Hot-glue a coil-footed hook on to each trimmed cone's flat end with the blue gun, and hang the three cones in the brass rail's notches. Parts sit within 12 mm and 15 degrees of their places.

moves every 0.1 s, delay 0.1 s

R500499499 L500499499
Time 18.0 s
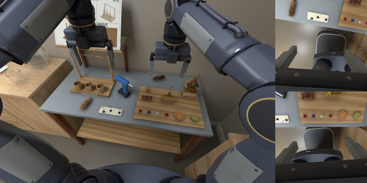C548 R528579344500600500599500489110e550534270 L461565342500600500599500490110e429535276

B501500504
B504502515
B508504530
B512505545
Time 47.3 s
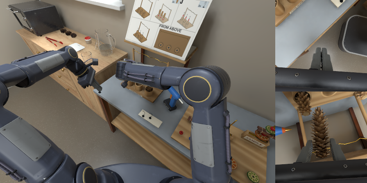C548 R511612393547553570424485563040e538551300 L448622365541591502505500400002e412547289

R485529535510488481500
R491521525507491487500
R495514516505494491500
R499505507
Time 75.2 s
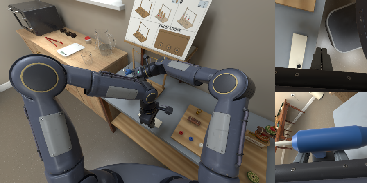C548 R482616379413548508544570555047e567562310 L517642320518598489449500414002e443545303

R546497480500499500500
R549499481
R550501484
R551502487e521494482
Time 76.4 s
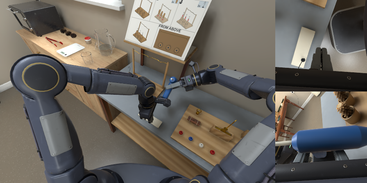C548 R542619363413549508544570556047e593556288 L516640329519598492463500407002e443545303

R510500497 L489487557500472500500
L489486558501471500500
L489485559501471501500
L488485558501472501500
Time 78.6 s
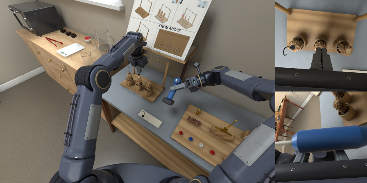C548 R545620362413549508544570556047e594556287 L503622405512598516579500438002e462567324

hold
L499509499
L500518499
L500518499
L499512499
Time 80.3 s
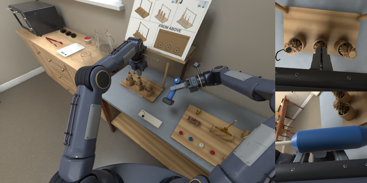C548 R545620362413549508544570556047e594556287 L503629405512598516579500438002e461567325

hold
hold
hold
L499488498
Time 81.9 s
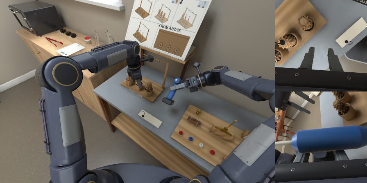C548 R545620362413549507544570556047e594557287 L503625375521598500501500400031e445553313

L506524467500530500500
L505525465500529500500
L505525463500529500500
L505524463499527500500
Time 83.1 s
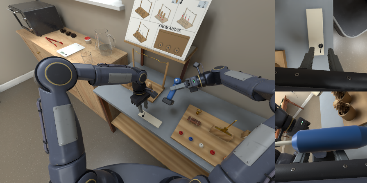C548 R545620362413549508544570556047e594557287 L507646347515598485428500430031e441554315

L500521498
L500521497
L500518498
L500516498
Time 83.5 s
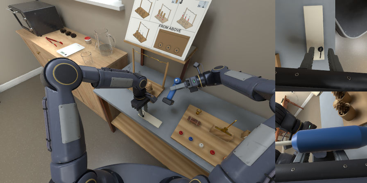C548 R545620362413549508544570556047e594557287 L508655346515598485428500430031e442557318

L500509498
hold
hold
L499499499500500500469
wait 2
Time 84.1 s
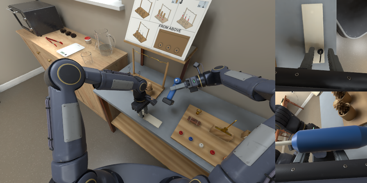C548 R545620362413549508544570556047e594557287 L508658346515598485428500430031e443559319

hold
hold
hold
hold
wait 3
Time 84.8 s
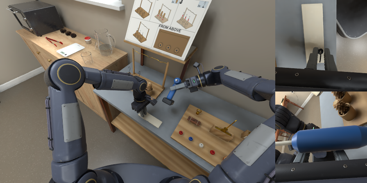C548 R545620362413549508544570556047e594557287 L508658346515598485428500430007e443559319

hold
hold
L499486500
L499471500
L498460503500497500500
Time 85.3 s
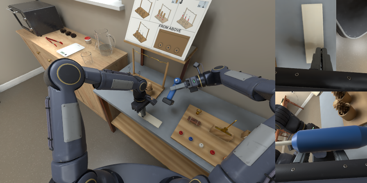C548 R545620362413549508544570556047e594557287 L508657346515598485428500430002e443558319

R498499497 L494459508500494501500
R487498489 L485463521500486500500
R474496480 L477471532500478500500
R461495478 L472476538500474500500
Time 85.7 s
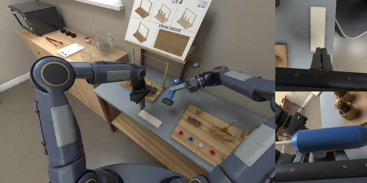C548 R543620360413548508544570556047e594555286 L505640350516598487436500423002e439552312

R454495483 L472478539500473500500
R452495499 L472478539500473500500
R453496514 L473479538501474500500
R454498521 L476481535501477500500
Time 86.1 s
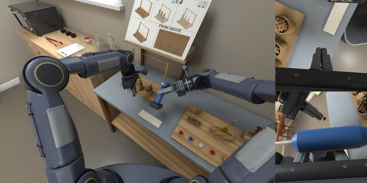C548 R525618355413549508544570556047e590551284 L494630368520598493471499404002e436552311

R456500520 L480484529500480500500
R458502517 L485488521500485500500
R461503514 L490491513500490500500
R470503510 L495495506
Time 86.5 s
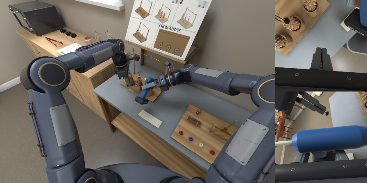C548 R506618364413549507544570556047e583555294 L485623381521598500501500400002e436553312

R480502507
R490500503 L500500499501500501500
hold
L500499498500500500500
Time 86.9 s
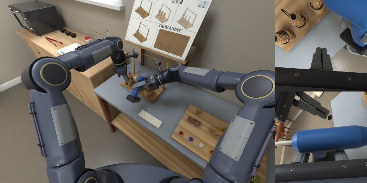C548 R496620367413549507544570556047e579557300 L484622382521598501505500400002e437553312

R501499500
R501500500
R502505501
R504509502
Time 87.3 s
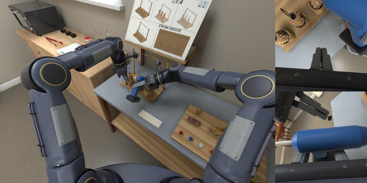C548 R496620368413549507544570556047e579557300 L484622382521598501505500400002e437553312

R503507502500501500500
hold
L500499499
R500498499500500500490
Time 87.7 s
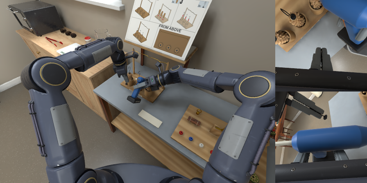C548 R497623369413549508545570555047e579558301 L484622382521598501505500400002e436553312

hold
hold
hold
hold
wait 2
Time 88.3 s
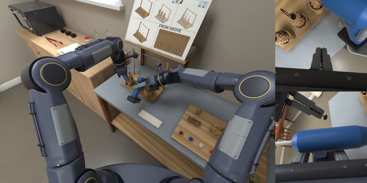C548 R497623369413549508545570555046e579558301 L484622382521598501505500400002e437553313

hold
R500499499500500500505
hold
hold
hold
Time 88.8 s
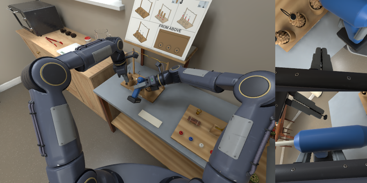C548 R497623369413549508545570555046e579558301 L484622382521598501505500400002e437553313

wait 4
R501499499
hold
hold
hold
R499487493501498500500
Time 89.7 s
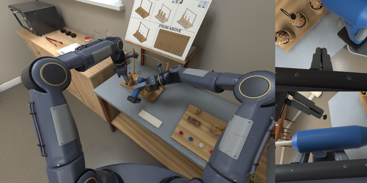C548 R497623369413549508545570555047e579558301 L484622382521598501505500400002e437553313

R501477487503496499500
R514483483507490497500
R530497482510484495500 L502499499500498500500
R539507483513481494500 L513499503500492500500
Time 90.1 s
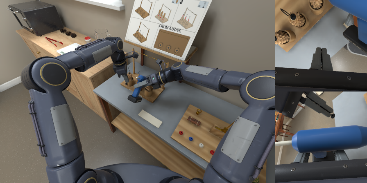C548 R499617364414551504542566562047e580555297 L484622382521598501505500400002e437553313

R540510484514480494500 L525499506500484500500
R540513485514480495500 L536499509500476500500
R539514488515480496500 L541499511501471500500
R537516491515480497500 L544499511501471500500
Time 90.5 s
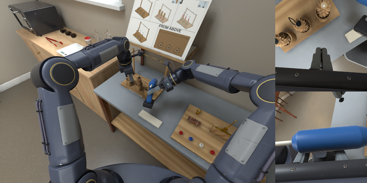C548 R516621358419559491527549583047e585556294 L493622385520598505527499404002e443554314

R536518494514480498500 L543499510501471500500
R535519499514480499500 L540499510500472500500
R532517504514481500500 L534499509500476499500
R530517508514482501500 L525499506501482499500
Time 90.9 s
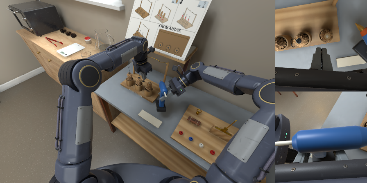C548 R531629355425564482501529596047e590560295 L511622390515598513565500424002e459557317

R530516511513483501500 L516499503501488500500
R528516513512484502500 L507499501500494500500
R525514514511485502500
R519511512509488502500
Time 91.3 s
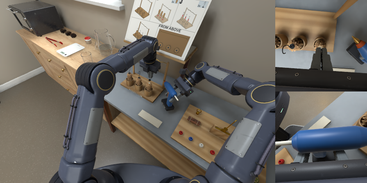C548 R544636360430567476476510597047e594569301 L520622392513598516578500438002e467560318

R511506507506493501500 L499499499
R506503503503496500500
R502500500501499500500
hold
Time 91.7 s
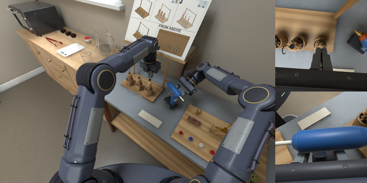C548 R551640363432568473463500593047e595575305 L520622392513598516578500438002e467560318

hold
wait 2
R498499499
hold
hold
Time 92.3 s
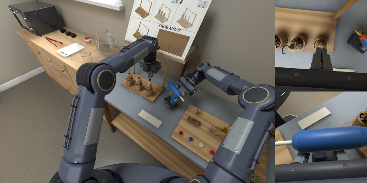C548 R551640363432568474464500593047e595575305 L520622392513598516578500438002e467560318

R499498500
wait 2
R499506499 L499509500
R499513499501499500500 L499518500
R500514499 L499519500
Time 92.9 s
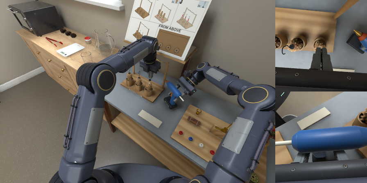C548 R551641364432568474464500593047e595576305 L520623392513598516578500438002e467560318

R500510500500500500527 L499511500
R499505499500500500500 L499505499
L500502499
R499501499
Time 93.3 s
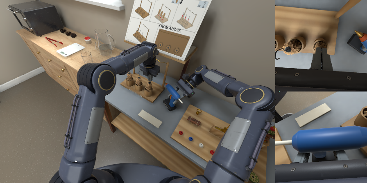C548 R551646364432568473463500593047e595578306 L520629392513598516578500438002e467561319

hold
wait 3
L499499499
hold
hold
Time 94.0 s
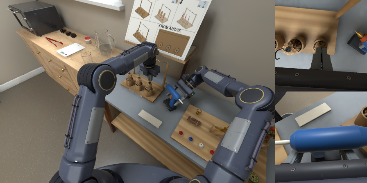C548 R551646364432568473463499593074e595578306 L520629392513598516578500438002e467561319

hold
L499499499500500500528
hold
hold
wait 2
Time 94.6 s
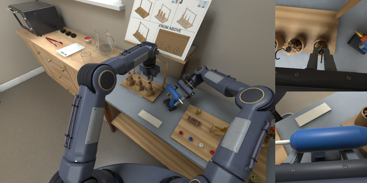C548 R551646364432568473463499593074e595578306 L520629392513598516578500438020e467561319

hold
R502500500 L499494498
R510502503 L499481497
R518503507 L494470497502500498532
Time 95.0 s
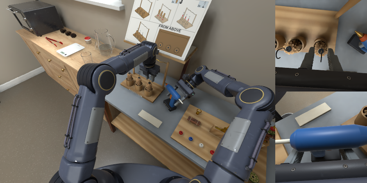C548 R552647364432568473463499593074e595578306 L520627392513598516578500438030e467561319

R523501510 L482468497505501495500
R525499510 L467474500509502492500
R526499510 L452484502515503487500
R523500509 L446497505519503483500
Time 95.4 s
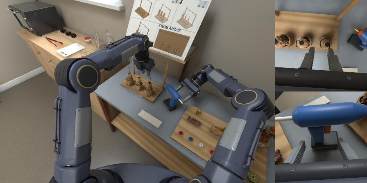C548 R562647368432568473463499593074e596584309 L510616392522594525577499436032e457553313

R518500507 L447505510521502481500
R511499504 L455513516522500481500
R505500501 L464523522522498482500
L472531524521497483500
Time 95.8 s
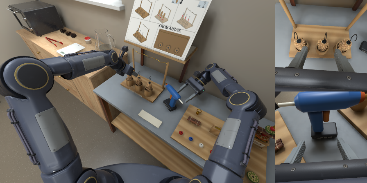C548 R569647371432568473463499593074e596589311 L490619398546573551575498434062e431547303

L478537524519497486500
R499499499 L483535522516497489500
L489527517512497492500
L493516511508498494500
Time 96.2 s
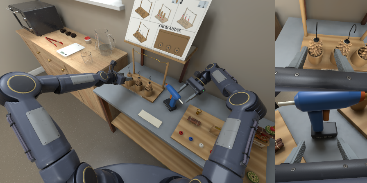C548 R569648371432568473463499593074e596589311 L482634408555548568578500437062e409566312

L497507505
L499502501
hold
hold
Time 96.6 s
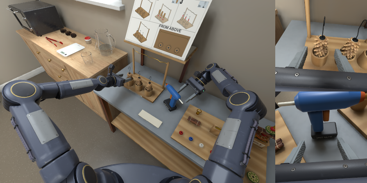C548 R569647371432568473463499593074e596589311 L480637410556542571579500438062e402577315

hold
L500499499
R500499499
R501499500 L501499499
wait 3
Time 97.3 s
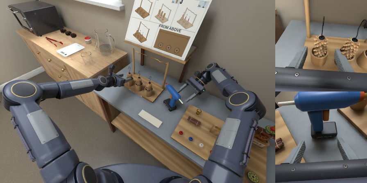C548 R570647371432568473463499593074e596590312 L481638410556542571579500438062e402577315

L504502505
L509506512
L512509515
L512509514
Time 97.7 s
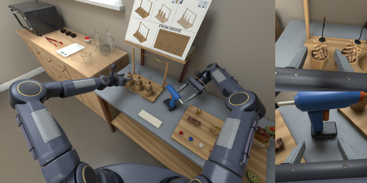C548 R570647371432568473463499593074e596590312 L483639414556542571578500438062e404579318

L511507513
L509506512
L506504507
hold
